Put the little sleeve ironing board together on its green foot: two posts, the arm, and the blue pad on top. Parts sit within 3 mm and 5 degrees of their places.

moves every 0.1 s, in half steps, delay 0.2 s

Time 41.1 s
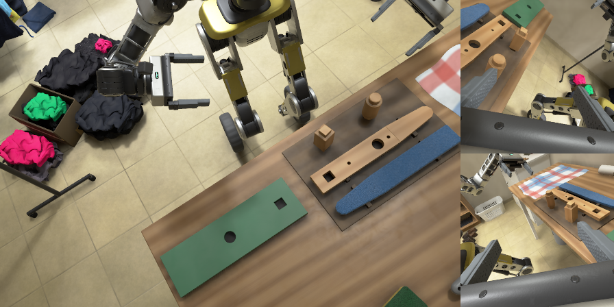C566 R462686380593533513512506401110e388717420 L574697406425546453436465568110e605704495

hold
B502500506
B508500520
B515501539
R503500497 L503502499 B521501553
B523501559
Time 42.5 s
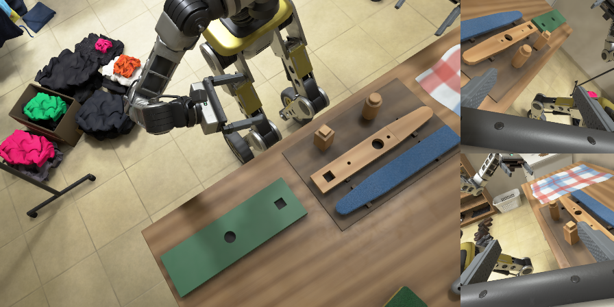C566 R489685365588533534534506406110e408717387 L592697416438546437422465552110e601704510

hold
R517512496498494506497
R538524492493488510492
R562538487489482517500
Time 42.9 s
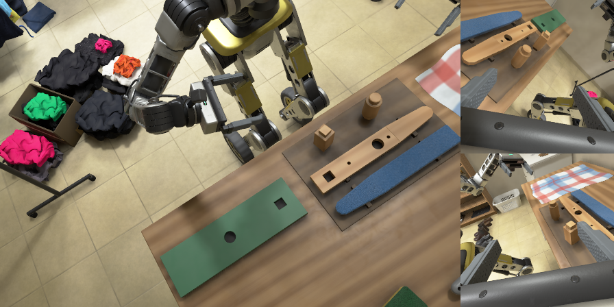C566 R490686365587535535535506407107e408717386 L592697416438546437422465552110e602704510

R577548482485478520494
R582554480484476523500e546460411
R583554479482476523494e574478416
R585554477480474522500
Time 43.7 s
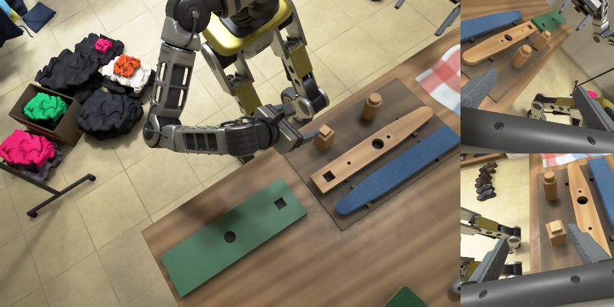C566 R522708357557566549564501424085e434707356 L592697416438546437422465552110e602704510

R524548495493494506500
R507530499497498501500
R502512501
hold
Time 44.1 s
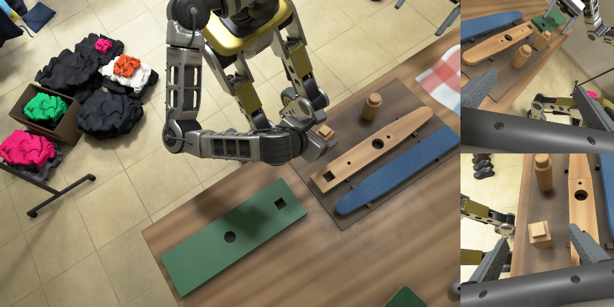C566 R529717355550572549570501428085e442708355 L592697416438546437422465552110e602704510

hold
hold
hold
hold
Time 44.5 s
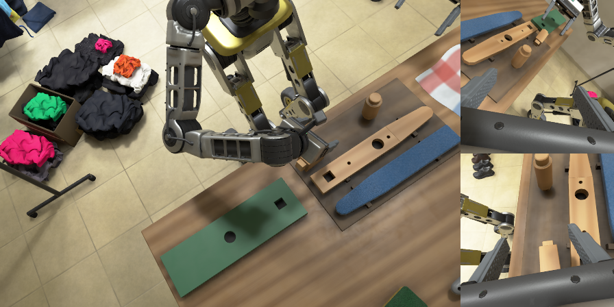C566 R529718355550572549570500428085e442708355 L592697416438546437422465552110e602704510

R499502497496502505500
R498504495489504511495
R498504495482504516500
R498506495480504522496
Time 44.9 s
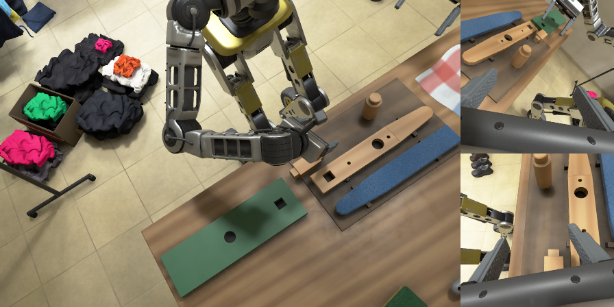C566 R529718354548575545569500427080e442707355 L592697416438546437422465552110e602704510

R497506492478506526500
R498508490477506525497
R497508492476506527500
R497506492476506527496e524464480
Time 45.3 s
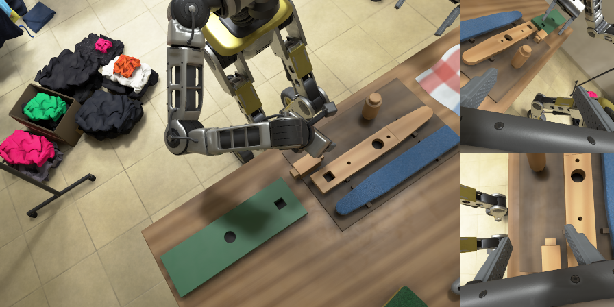C566 R528719353537587533566500425073e445704352 L592697416438546437422465552110e602704510

R495504491478506527500e521454476
R493504491478506527496e523452477
R495506491478506527500e530456480
R496504490478506527497e533456484
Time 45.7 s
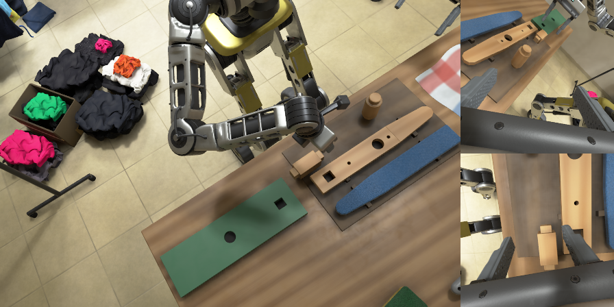C566 R527721351517598514562500422065e451695347 L592697416438546437422465552110e602704510

R493504491479506528500e536458487
R495502491479506528496e541456489
R495502491479506528500e541458491
R494500493479506528497e544458494
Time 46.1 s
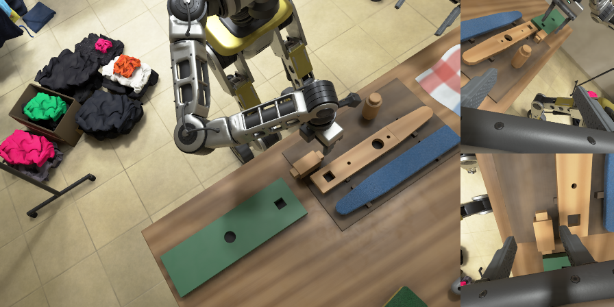C566 R526722349496600498559500419058e459686344 L592697416438546437422465552110e602704510

R494500493479504528500e540460497
R494502493481504525500e541460500
R495510496488504519500e530474502
R497518497493502510500e514492502
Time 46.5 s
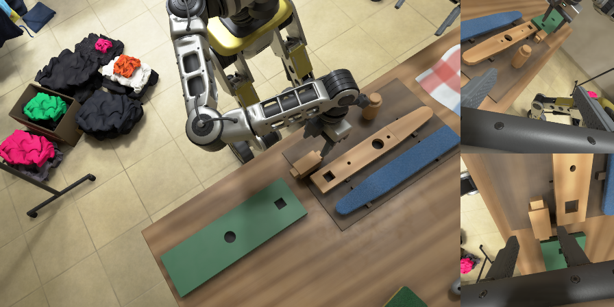C566 R525722348476596484556500417055e467677343 L592697416438546437422465552110e602704510

Re506496500
R500506500
R502500501500500500500
R500500500
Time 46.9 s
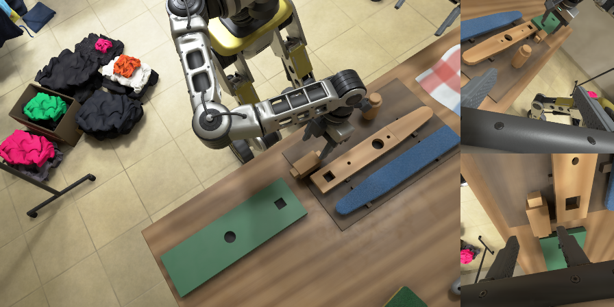C566 R524724347471594481555500416055e469676343 L592697416438546437422465552110e602704510

R500502500500500500492
R497516497e498496499
R494532493500502500500e496490498
R493542491e494490498
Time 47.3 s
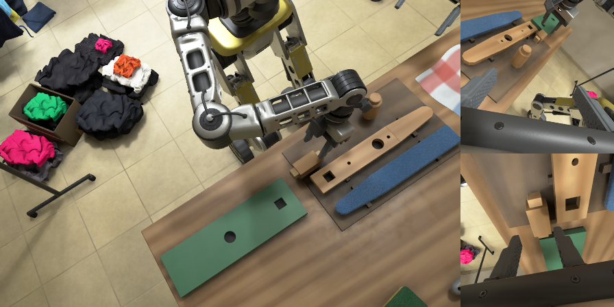C566 R524726347471594481555500416047e469675343 L592697416438546437422465552110e602704510

R493544491e490498498
R492540492e492504499
R492534494
R492530494500502500500
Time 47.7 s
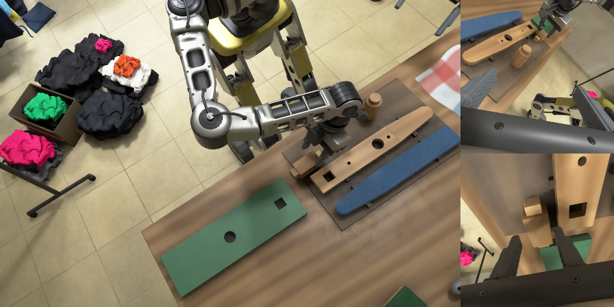C566 R523734345471594481554500416047e468674343 L592697416438546437422465552110e602704510

R493528495
R493528495
R493524497
R496516498
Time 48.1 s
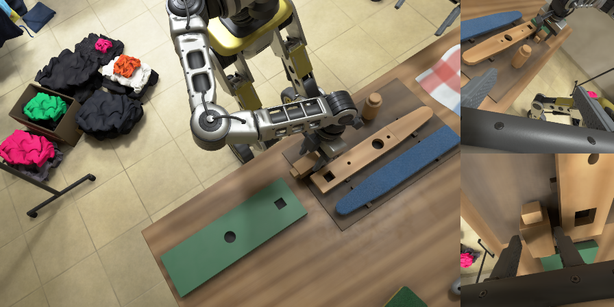C566 R521741344471594482553500415047e467677343 L592697416438546437422465552110e602704510

R500506500
hold
R500498500500500500460
R500498500500500500460
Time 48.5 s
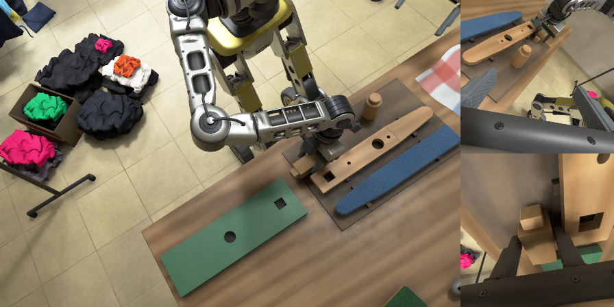C566 R520743344471594482553500415047e466678343 L592697416438546437422465552110e602704510

R500500500500500500461
R500500500
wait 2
R500478500
R500454500501500498500
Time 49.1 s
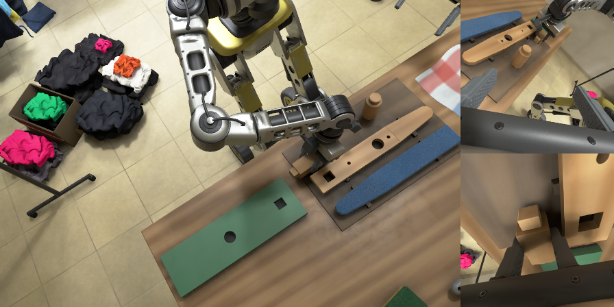C566 R521743344471594482553500415037e466678343 L592697416438546437422465552110e602704510

R499428497502500496500e488450493
R495418496505500493500e482440492
R492442488511500483500e451464492
R488480482518500473500e431496495
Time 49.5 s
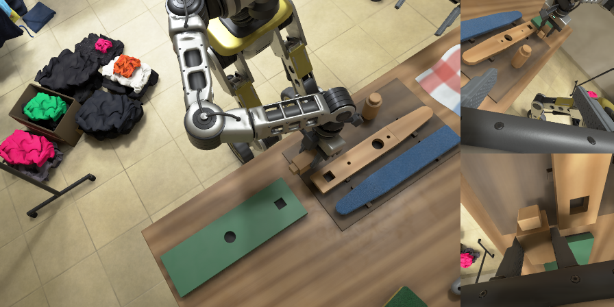C566 R520729343474595483553499415037e464669342 L592697416438546437422465552110e602704510

R483500478521500470500e423506498
R485502479522500468500e419512503
R485498479520502467500e421522508
R485500479520502467500
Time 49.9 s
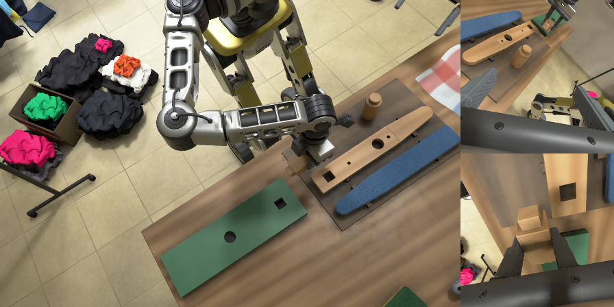C566 R517727339495600497554500416037e448669341 L592697416437546437422465552110e602704510

R485500479520500467500
R486498477520500467500
R485496479520502469500
R485498479520502469500
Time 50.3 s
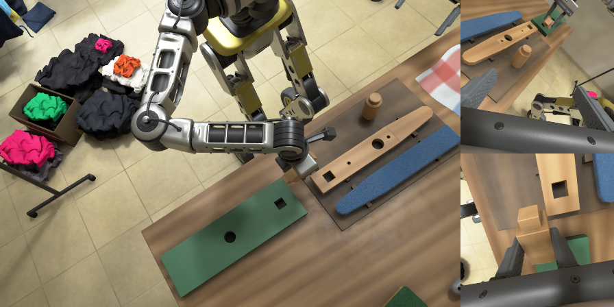C566 R515727335516598510553500415037e437673343 L592697416438546437422465552110e602704510

R483496478520500467500
R483496478520500467500
R483496478520500467500
R485496479520500469500
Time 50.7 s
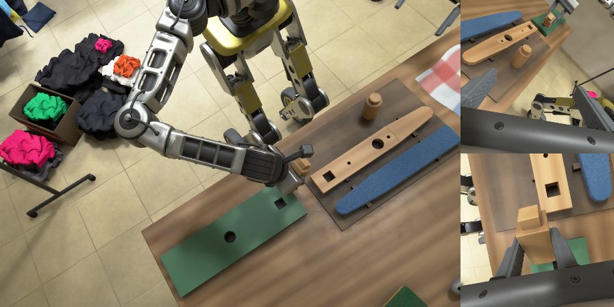C566 R511726330541588525552500415037e423676348 L592697416438546437422465552110e602704510

R483494478521500470500
R483492478522500468500
R483492478520500467500
R481492477520500467500
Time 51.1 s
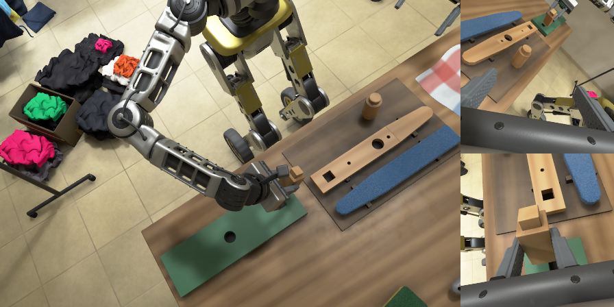C566 R507725325560571537552501415037e419679351 L592697416438546437422465552110e602704510

R481492477520500467500
R481494477520500469500
R483498478519500471500
R484506480518502473500
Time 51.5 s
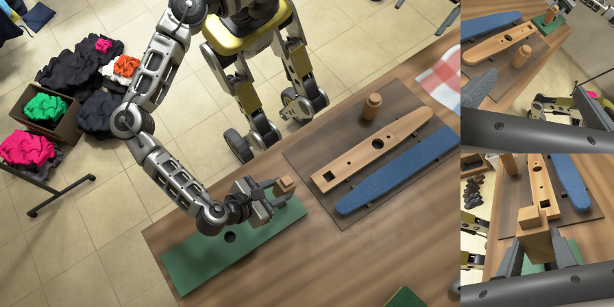C566 R504723321573551545552501415037e419682352 L592697416438546437422465552110e602704510

R490522487512500481500
R496534494
R500524500501500498500
hold
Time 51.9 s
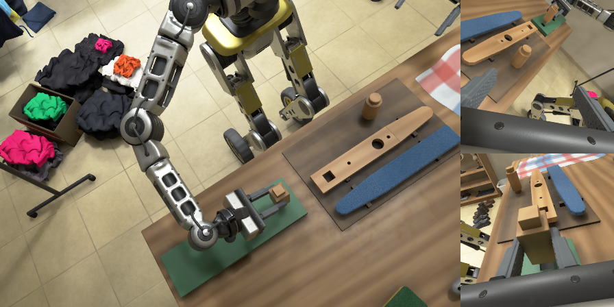C566 R501726317580534549552501415037e423688352 L592697416438546437422465552110e602704510

hold
R500500500
hold
R500506500
R501510498502500501500
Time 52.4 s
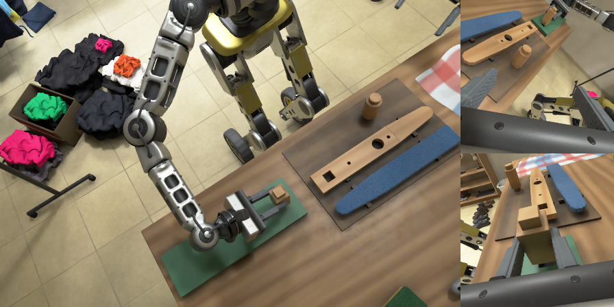C566 R501728317580533549552501415037e424690352 L592697416438546437422465552110e602704510

R500512500
R500508500
R500506500
R502504501
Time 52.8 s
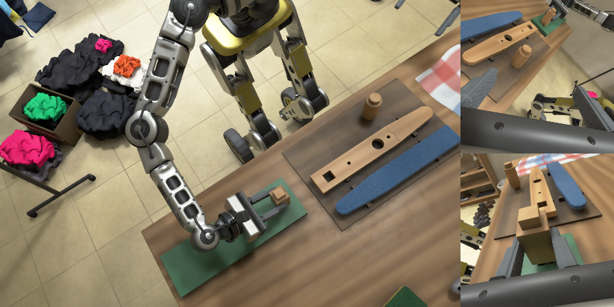C566 R501730317580533549552502415037e425691352 L592697416438546437422465552110e602704510

R501506503
R499506502
R500508500
R498508499
R501504498
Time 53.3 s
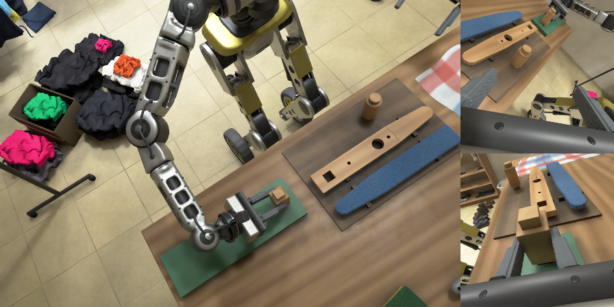C566 R501731317580533549552501414037e425691352 L592697416438546437422465552110e602704510

R503502499
R502504501
R500508500
R500512500
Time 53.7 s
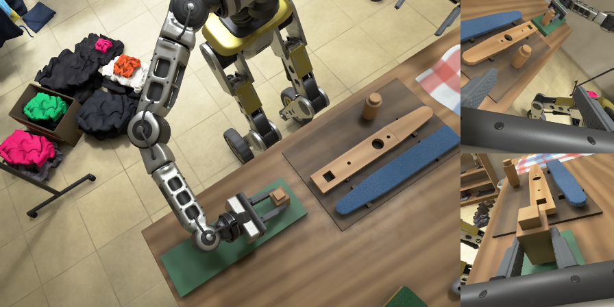C566 R501732317580534550552502415037e426692351 L592697416438546437422465552110e602704510

R500510500
R500506500
hold
hold
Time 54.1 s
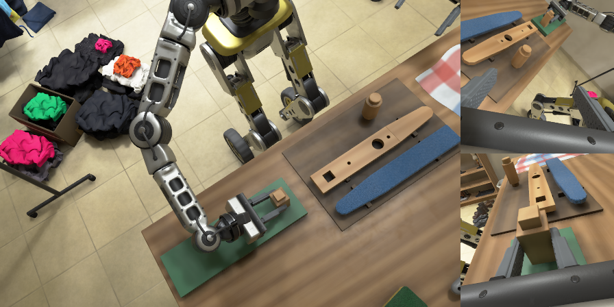C566 R501734317580533549552502415037e427693351 L592697416438546437422465552110e602704510

R500504500499500502517
hold
hold
hold
R498488499500500500510
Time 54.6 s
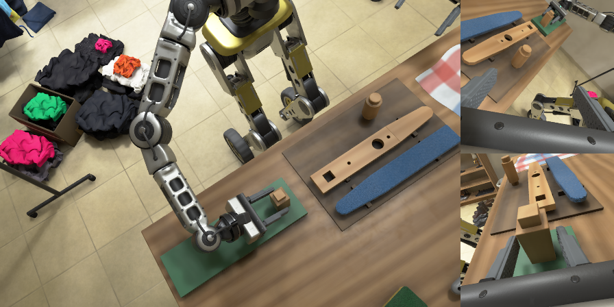C566 R501734317580534549552502415054e427693351 L592697416438546437422465552110e602704510

R492470494
R483446489500500500514
R477424484e477460497
R493420491497508501507
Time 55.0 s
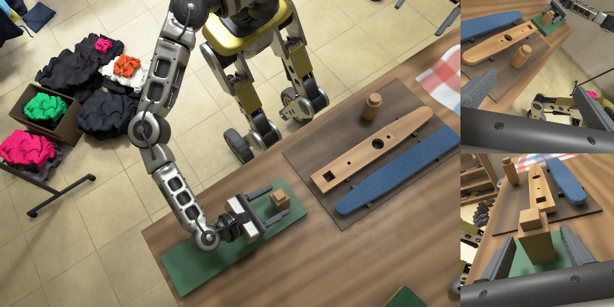C566 R500731317580534549552502415064e426691351 L592697416438546437422465552110e602704510

R530434502496520505500
R562460518496528509500
R582484526495534511500
R590500529495536511500
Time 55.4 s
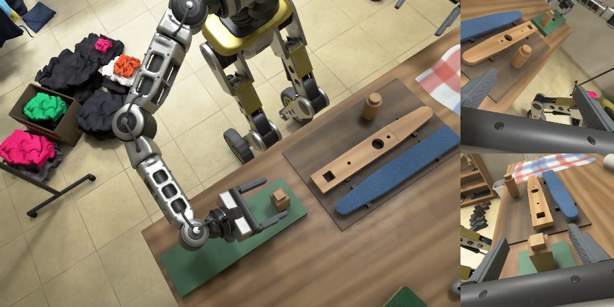C566 R502715315583537541544501410085e417682353 L592697416437546437422465552110e602704510

R592506530495536511500
R590506534497536512500
R584504538497536512500
R573502537498532510500e523474481
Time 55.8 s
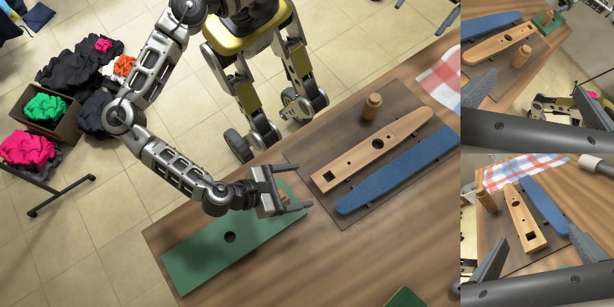C566 R518715321587545521522501403085e415681354 L592697416438546437422465552110e602704510

R557502535499526508500e528468479
R544502534501522507500e530470480
R540502534501522507500
R538502538501522507500
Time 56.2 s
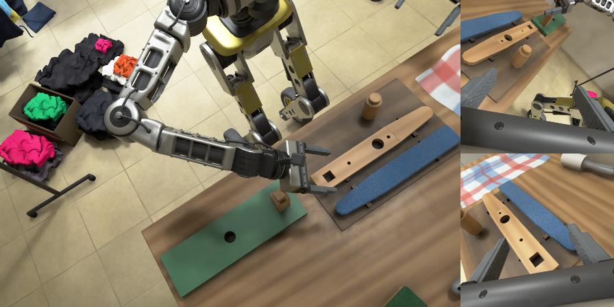C566 R534715328586551500500500400085e419676351 L592697416438546437422465552110e602704510

R538502540501522507500e539502484
R535502541501522507500e546510485
R539502551501526509500e559526484
R544504571502532512500e579538481
